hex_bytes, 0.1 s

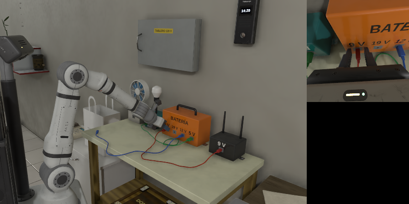R 70 503 1280, 56 62 55, 70 -1 -71, 33. Camera 551, 1 27 96, 100 -2 0

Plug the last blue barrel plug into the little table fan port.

8067F27CE800800800B3F
